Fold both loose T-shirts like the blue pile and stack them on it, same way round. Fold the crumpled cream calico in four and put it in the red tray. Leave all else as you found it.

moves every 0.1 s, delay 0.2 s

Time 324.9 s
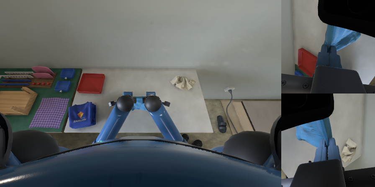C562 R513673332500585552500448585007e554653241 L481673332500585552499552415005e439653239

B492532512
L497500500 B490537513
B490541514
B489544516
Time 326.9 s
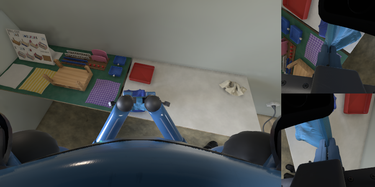C562 R513673332501585552500448585007e557653241 L481673332500585552499552415005e441653240

hold
hold
hold
hold
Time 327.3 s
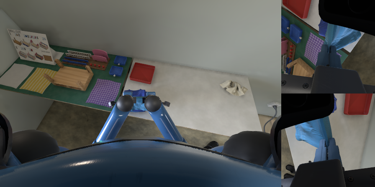C562 R513673332501585552500448585007e556653241 L481673332500585552499552415005e440653240

hold
hold
hold
hold
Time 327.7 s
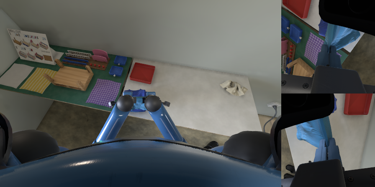C562 R513673332501585552500448585007e556653241 L481673332500585552499552415005e440653240

hold
hold
hold
R497498506503500500500 L497498506503500500500
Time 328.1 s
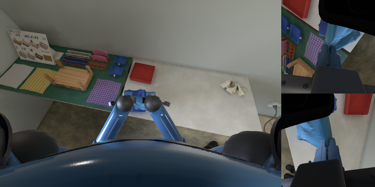C562 R513673332500585552500448585007e556653241 L481673332500585552499552415005e440653239

R495495513506500500500 L495495514506500500500
R493494521509501500500 L493494521509500500500
R492494526511501500500 L492494527511501499500
R491494528513500500500 L491495529512501499500
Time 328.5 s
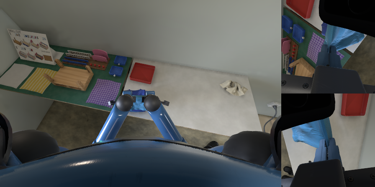C562 R512672334501583556500444583007e555653242 L480672335500583556499556417005e440653240

R491494529513500500500 L492495530513501500500
R492495528513501500500 L493495529513501500500
R493497528513501500500 L493496528513500499500
R494499528512500500500 L494499528512500499500
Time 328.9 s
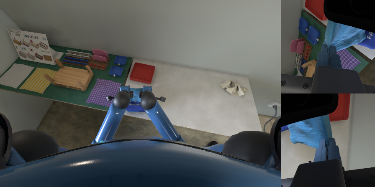C562 R508670346501572569501431572006e553653245 L476670347501572569499569428005e441653239

R495500528511500500500 L495501528511500500500
R496502528510500500500 L495503529511500500500
R496505528510500499500 L496505529510500500500
R496507528511500499500 L496507528510500500500
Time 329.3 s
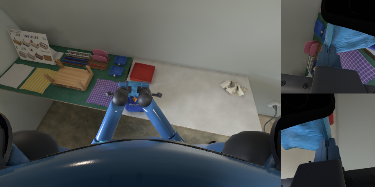C562 R505669359502559581502419559006e550653249 L474669360502559581499581441005e442653241

R497509527510500500500 L497508526510500500500
R498508522508500500500 L497507521508500500500
R499506515506500500500 L499506515506500499506
R500503507 L500503508
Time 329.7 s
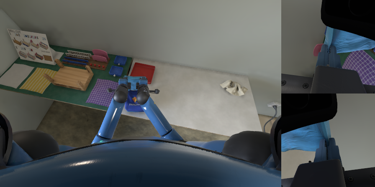C562 R504672372502546589501411546006e547653254 L472672372502546589499589454005e444653245

R500500501 L500500502501500500500
R500499499
hold
hold
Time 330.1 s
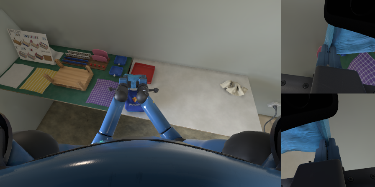C562 R503674376502541591501409541006e546653255 L472674377503541591500591459004e445653247

hold
hold
hold
R501499500
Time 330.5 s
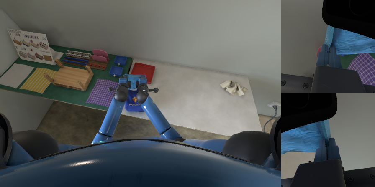C562 R503674376502541591501409541006e546653256 L472674377503541591499591459004e445653247

hold
R501499499
hold
hold
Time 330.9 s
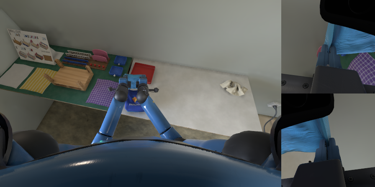C562 R503674376502541591501409541006e546653256 L472674377503541591499591459004e445653247

R500500500
hold
hold
hold
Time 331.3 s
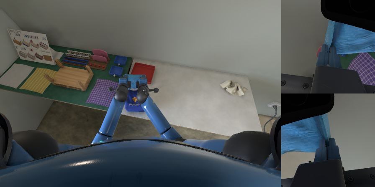C562 R504674376502541591501409541006e546653255 L472674377503541591499591459004e445653247

hold
hold
hold
hold
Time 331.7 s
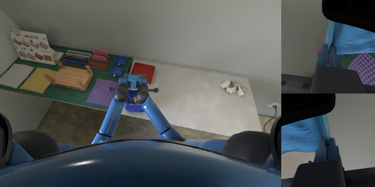C562 R504674376502541591501409541006e546653255 L472674377503541591499591459004e445653247

hold
hold
R501502505501500500504 L500502505500500500504
R501505511 L501505510
R501509515500500500500 L501509514
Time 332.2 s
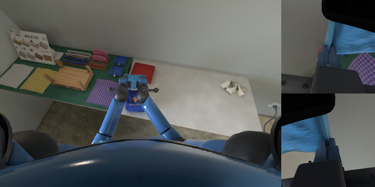C562 R504674376502541591501409541006e546653255 L472674377503541591499591459004e445653247

R501512516 L501512516
R501515511 L501515511500500501500
R501518505 L501517504
R500519498 L500519497
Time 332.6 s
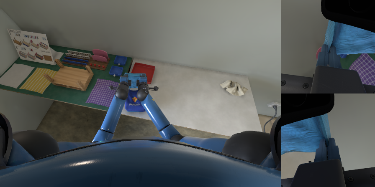C562 R504678382502540591501409540006e544652260 L472678382503541591499591459004e447653253

R500517493 L500517493
R500512488499500500500 L500511489
R500505485 L499505485499500500500
R499501480498500500500 L499502480498500500500
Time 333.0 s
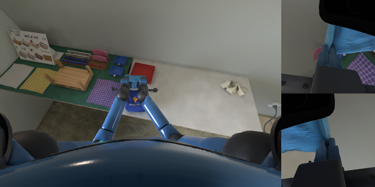C562 R504686382502541591501409541006e544652260 L472686382502541591499591459004e447653253

R500502476498500500500 L500502476498500500500
R500501476498500500500 L499502476498500500500
R499502478 L499502478498500500500
R499503479498500500500 L500502479498500500500
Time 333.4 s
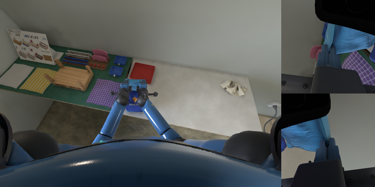C562 R504688373502543590501410543006e547653254 L472688374502543590499590457004e445653246

R500504479 L500503479498500500500
R500504480498500500500 L499504480498500500500
R500505480498500500500 L499505480498500500500
R500506480497500500500 L499507480498500500500
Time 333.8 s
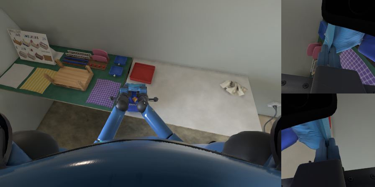C562 R504689364502546589501411546006e551653248 L472689364502546589499589454004e442653238

R500508480497500500500 L499508480497500500500
R499510481497500500500 L500510481497500500500
R499511482497500500500 L500511482497500500500
R500509486497500500500 L499510486497500500500
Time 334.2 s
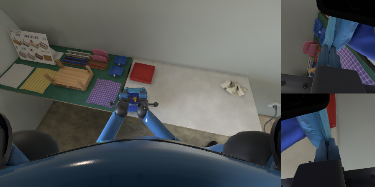C562 R503692355502549587501413549006e554653244 L471692356502549587499587451004e438652232

R500507490 L500507490498500500500
R500504495 L500504495
L500501498
hold
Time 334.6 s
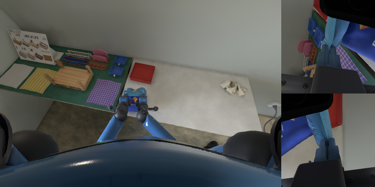C562 R503696348502552585501415552006e557653241 L471696349502553585499585447004e436651228

hold
hold
R500503497499500501500 L500503497499500500500
R500506494 L500506494
R500509491498500500500 L500509491498500500500
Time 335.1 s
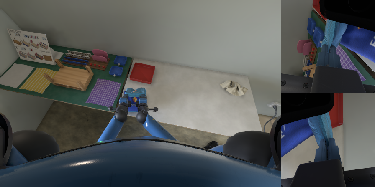C562 R503696348502553585501415553006e557653241 L471696349502553585499585447004e436651228

R499512488497500500500 L499512489
R500514488 L499514488498500501500
R500515489498500500500 L500515489497500500500
R500515490497500500500 L500515491497500500500
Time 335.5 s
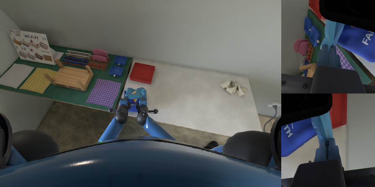C562 R503700344502555583502417555006e558653240 L471700345502555584499584445004e434651226

R500515491497500500500 L500515491498500500500
R500516492497500500500 L500517492497500500500
R499517493497500500500 L500517493497500500500
R499517493497500500500 L500517493497500500500
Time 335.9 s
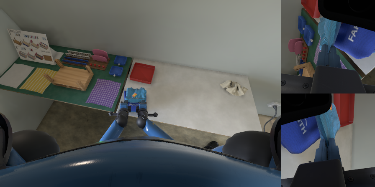C562 R503707340502558581502419558006e559653240 L471707341502558582498582442004e433650226

R500517494497500500500 L500517494497500500500
R500517495 L500517495
R500517496498500500500 L500516496498500500500
R500514497498500500500 L500513497
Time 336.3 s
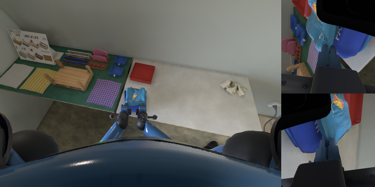C562 R503715337502561579502421561006e559653240 L471715338502561579498579439004e433650226

R500509498 L499510498499500500500
R500505499499500500500
L500501499
hold
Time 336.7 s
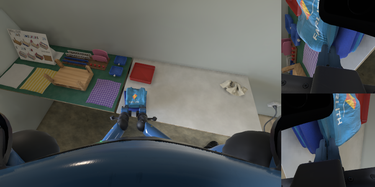C562 R503721336502563578502422563006e558653241 L471721337502563578498578437004e434651228

L500501500
hold
hold
hold
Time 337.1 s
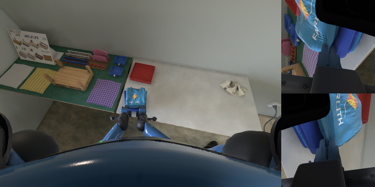C562 R503721336502563577502423563006e557653242 L471721337502563578498578437004e434651228

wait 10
R501501499500500500490 L500501499500500500490
R501501498501500500500 L500501498
R500502497 L500502497
R500502497501500500500 L500502497501500500500
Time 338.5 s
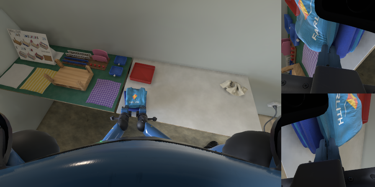C562 R503721335502563578502422563006e558653242 L471721336502563578498578437004e434651228

hold
hold
hold
hold
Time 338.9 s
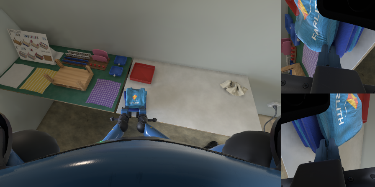C562 R503722334502562579502421562005e558653241 L471722335502562579498579438004e433651227

hold
hold
R500500499500500500510 L500500499500500500510
R500499498500500500515 L500499498500500500516
L501498498
R501499499 L501498499
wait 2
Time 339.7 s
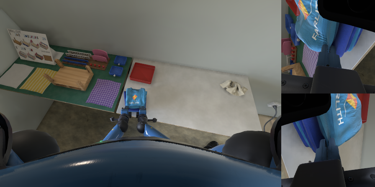C562 R503721334502561579502421561005e558653241 L471721335502561579498579439009e433650227

hold
hold
R500500500
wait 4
R500500494499500499500 L500499494499500500500
R499499488497500499500 L500498488497500500500
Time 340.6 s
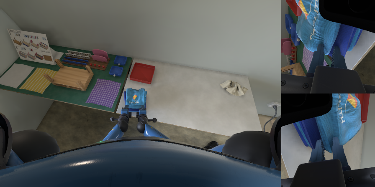C562 R503721334502562579502421562020e559653241 L471721335502562579498579438019e433650227

R499496484496500500500 L500496483496500500500
R499492483495500500500 L499493482495499500500
R500488484494500500500 L497489484494499500500
R502485488493500500500 L496486488493500501500
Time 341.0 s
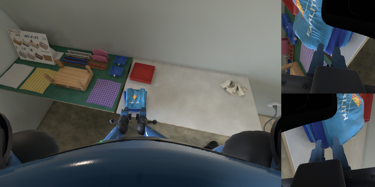C562 R503720328502565576501424565020e561653240 L471720329502565576498576435020e430649224

R504483492493500500500 L496482492493500501500
R505481494493500500503 L497480495493500500503
R505480497494500500500 L496480497494500500500
R505480499496500500504 L495481499496500500505
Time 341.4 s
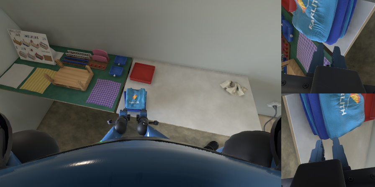C562 R504713323502573569501431573020e565652237 L469713324501573569498569427020e427648220

R506481500497500500500 L494481502496500500500
R507481502497500500500 L494481503496500500500
R507481505496500500500 L493481505497500500500
R507482506496500500505 L492482506497500500504
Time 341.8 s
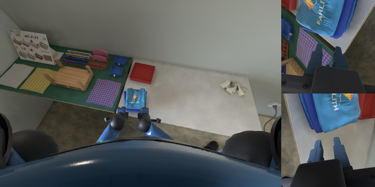C562 R506705323502577564501436577024e566652235 L467704324501578563498563422025e429647218

R508482508497501500500 L492482508497500500500
R509482509497501500500 L492482509497500500500
R507485509497500500500 L493485509497500500500
R505490507 L494490507
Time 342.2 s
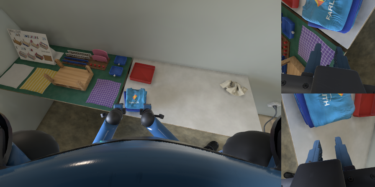C562 R510696326502580559502441580029e565652234 L464696327502581559498559419029e433648218

R503495503 L497495504499500501500
R501498501 L499498501
hold
hold
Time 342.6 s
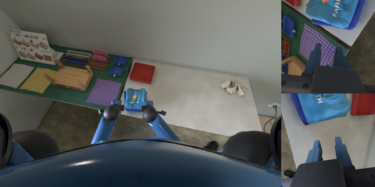C562 R512693328502582558502442582029e563652234 L462693330501582557498557418029e436649220

B500499500
B501495498
B503487496
B505477493
B506468491
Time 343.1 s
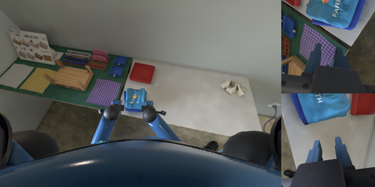C562 R512693328502582558502442582029e563652234 L462693330501582557498557418029e437649220

B507461488
B509454486
B510448484
B510443483
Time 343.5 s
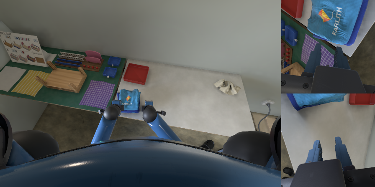C562 R512693328502582558502442582029e564652234 L462693329501582557498557418029e437649220

B510440482
B511438481
B512437480
B512438481
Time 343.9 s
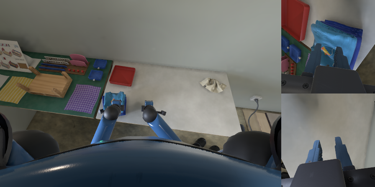C562 R512693328502582558502442582029e563652234 L462693329501582557498557418029e436649220

B511440481
B510443482
B510447484
B509453486
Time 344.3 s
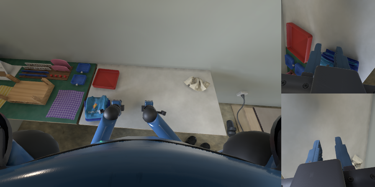C562 R511693328502582558502442582029e562652234 L461693329501582557498557418029e435649220

B507460488
B506468490
B505476492
B503485495
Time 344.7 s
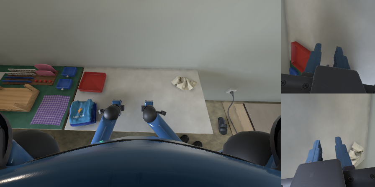C562 R511693328502582558502442582029e562652234 L461693329501582557497557418029e435649220

B501494498
hold
hold
hold
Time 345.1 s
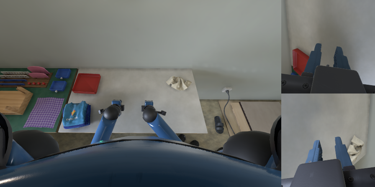C562 R511693328501582558502442582029e561652234 L461693329501582557497557418029e434649220

hold
hold
R507497503500503502500 L501497500500498499500 B500500500
R511494507499507503500 L498494500499497498500
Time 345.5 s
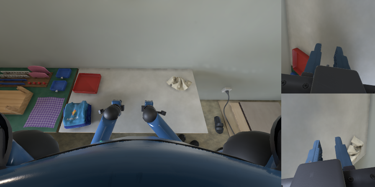C562 R512693328502582558502442582029e564652234 L462693330501582557498557418029e437649220

R516490510499511505500 L495491499499495497500
R520488513499514506500 L494489500499493496500
R524487514498515507500 L495488500499492495500
R525487515498516507500 L496487500499492495500
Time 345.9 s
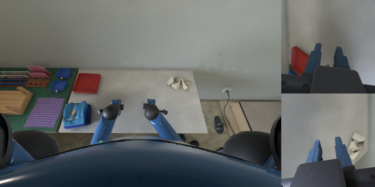C562 R516690331503582557512443582029e561652234 L461690329501583556503556417029e436649220

R525487515499516507500 L496488500499493496500
R524487515499516507500 L496488500499493496500
R524487514498515507500 L496488500498492495500
R523486514498515507500 L495487500498492495500
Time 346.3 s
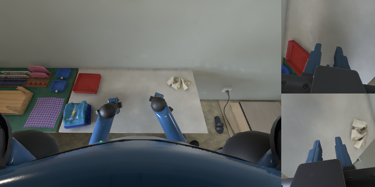C562 R527685338507584553537448577029e557653236 L459685329500583555517554418029e437649221

R523487514498516507500 L495488500499493496500
R523487515499516507500 L495488500499493496500
R524487514499515507500 L496488500499492496500
R524487514498515507500 L496488500499492496500
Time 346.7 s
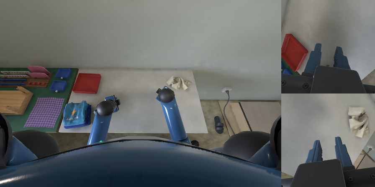C562 R537679344510587549560456567029e554653243 L457680329500585553530551419029e439650223

R524487514498515506500 L496488500499493495500
R523487514499515506500 L495488500499493495500
R523487514499516507500 L495488500499492496500
R523487514498516507500 L496488500498492496500
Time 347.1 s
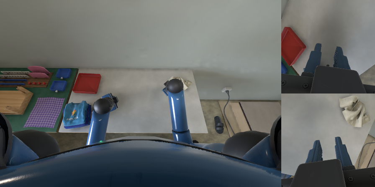C562 R548673350511589544578465551029e552653252 L455674329500585552543547423029e440651225

R523487514498515507500 L496487500498493495500
R523487514498515507500 L496487500499493495500
R523487515498515507500 L495488500499492496500
R523486515499515507500 L495488500499492496500
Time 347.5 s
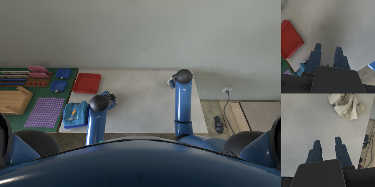C562 R558667356511591539592475532029e552652263 L453669329500587550554542427029e442652228

R522486514499516507500 L496488500499492496500
R522487514498516507500 L496488499499493496500
R523487514498515507500 L495488500499493495500
R523487513499514506500 L495488500498493495500
